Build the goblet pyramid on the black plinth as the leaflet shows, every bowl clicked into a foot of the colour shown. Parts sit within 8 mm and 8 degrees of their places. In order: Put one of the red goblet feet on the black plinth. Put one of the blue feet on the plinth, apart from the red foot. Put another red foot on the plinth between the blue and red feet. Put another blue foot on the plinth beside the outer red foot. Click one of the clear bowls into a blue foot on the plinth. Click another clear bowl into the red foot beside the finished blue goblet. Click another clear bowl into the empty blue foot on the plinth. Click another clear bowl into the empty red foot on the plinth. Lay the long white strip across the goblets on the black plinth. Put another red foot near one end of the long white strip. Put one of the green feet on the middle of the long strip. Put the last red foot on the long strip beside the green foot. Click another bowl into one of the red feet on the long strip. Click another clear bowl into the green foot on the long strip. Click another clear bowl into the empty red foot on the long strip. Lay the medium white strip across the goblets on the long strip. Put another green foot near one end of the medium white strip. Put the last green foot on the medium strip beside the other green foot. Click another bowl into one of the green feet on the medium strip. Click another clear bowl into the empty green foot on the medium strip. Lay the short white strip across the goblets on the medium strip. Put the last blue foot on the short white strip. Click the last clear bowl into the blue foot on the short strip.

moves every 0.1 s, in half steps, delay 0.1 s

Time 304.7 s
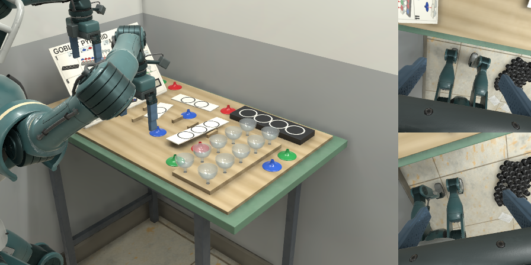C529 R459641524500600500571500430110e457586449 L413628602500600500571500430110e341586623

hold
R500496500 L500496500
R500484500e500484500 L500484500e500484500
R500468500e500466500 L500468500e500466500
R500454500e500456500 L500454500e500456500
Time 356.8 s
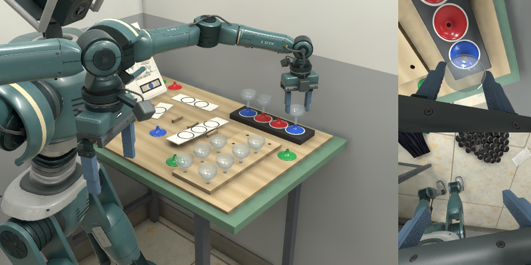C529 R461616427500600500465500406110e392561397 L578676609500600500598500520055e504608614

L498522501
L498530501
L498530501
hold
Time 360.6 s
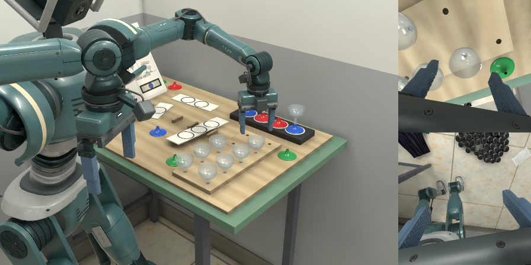C529 R461616427500600500465500406110e392561397 L541678576500600500598500520077e489607629

hold
hold
hold
L503514501
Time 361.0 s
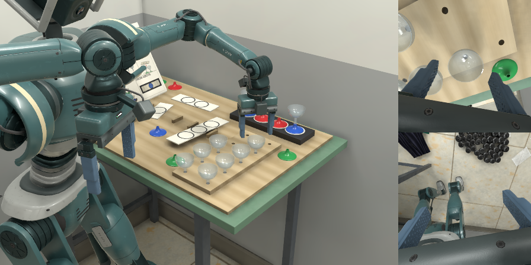C529 R461616427500600500465500406110e392561397 L541680576500600500598500520077e489607628

L503526501
L502532499
L502528499500500500467
L500518500
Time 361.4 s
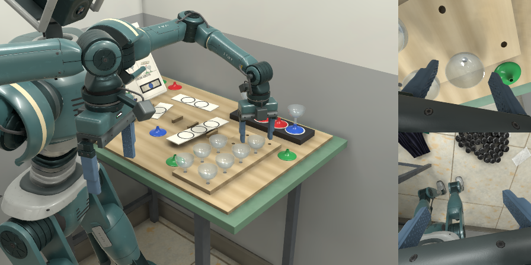C529 R461616427500600500465500406110e392561397 L541685576500600500598500520077e490608628

L500508500
hold
hold
hold
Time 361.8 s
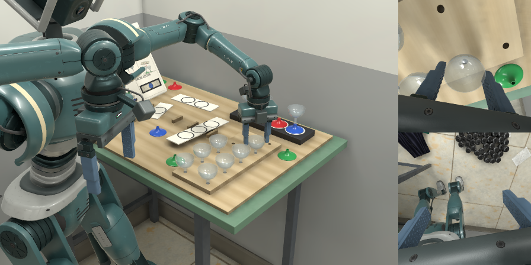C529 R461616427500600500465500406110e392561397 L541686576500600500598500520055e491609627

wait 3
L500484500
L503466505
L514454529
L529450555
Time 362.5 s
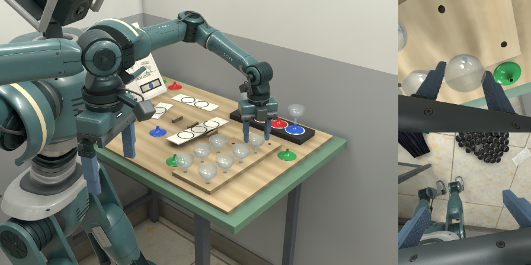C529 R461616427500600500465500406110e392561397 L542683576500600500598500520055e490608628

L540458576
L546468589
L549472594
Re500500500 L550472596e500490500
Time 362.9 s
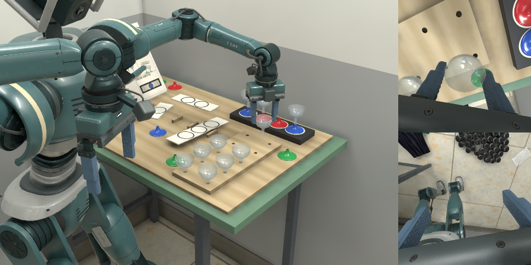C529 R461616427500600500465500406110e392561397 L550674591500600500598500520055e486607631

L550472596
L549474594
L543486583
L538500568
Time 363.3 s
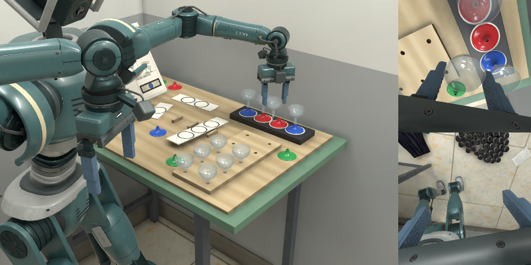C529 R461616427500600500465500406110e392561397 L560668612500600499598501520055e487606630

L522516540
L508526512
L500520500
hold
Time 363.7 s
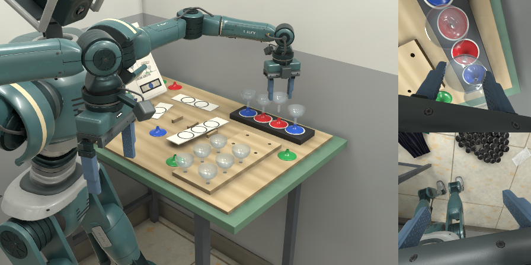C529 R461616427500600500465500406110e392561397 L565670621500600500598500520055e491606627

hold
hold
L502508499
L503514496
L503516496
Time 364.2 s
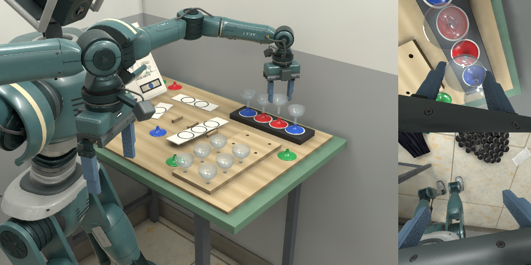C529 R461616427500600500465500406110e392561397 L565672621500600500598500520055e491606627

L504514498
L500512500
L500508500
L500506500
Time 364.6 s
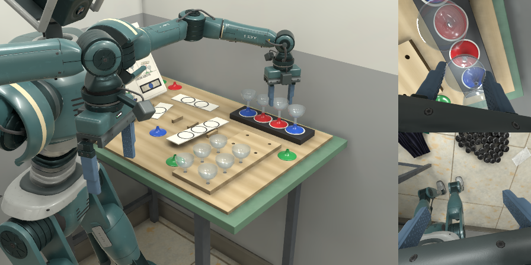C529 R461616427500600500465500406110e392561397 L566675621500600500598500520055e492607626

L500506500
hold
hold
L500508500
L500514500
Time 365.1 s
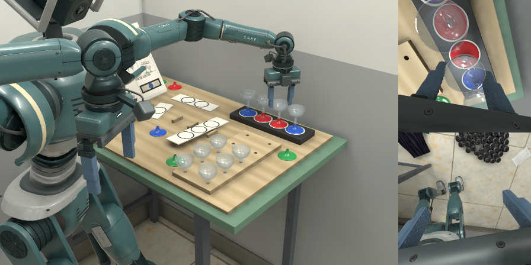C529 R461616427500600500465500406110e392561397 L566676621500600500598500520055e492607626

L498522501
L498530501
hold
hold
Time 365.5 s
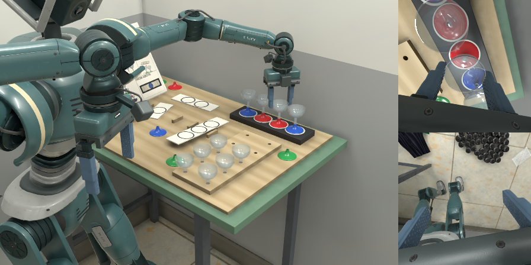C529 R461616426500600500465500406110e392561397 L566676620501600500598499520055e492608626

L499518503
L499510503
L499500503
L498494501
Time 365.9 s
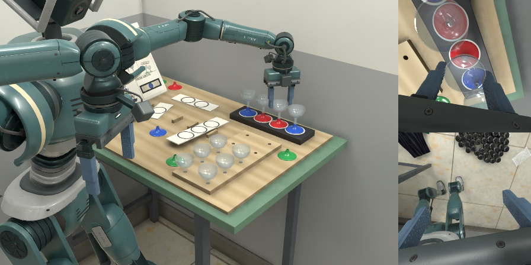C529 R461616426500600500465500406110e392561397 L566676620500600500598500520055e492608626

L498492501
hold
L502498499
hold
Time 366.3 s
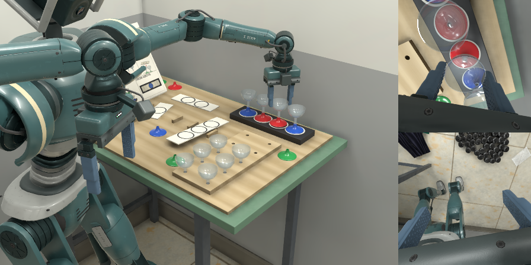C529 R461616427500600500465500406110e392561397 L565675621500600500598500520055e492607627

hold
L500504500
L500508500
L500510500
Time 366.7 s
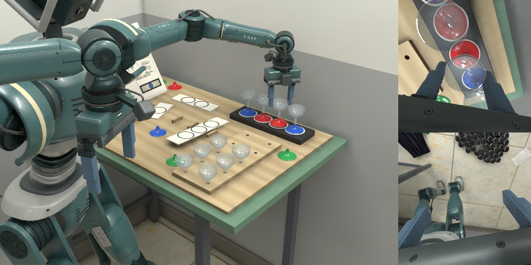C529 R461616427500600500465500406110e392561397 L566676621500600500598500520055e492607626

L500506500500500500519
L500506500
hold
hold
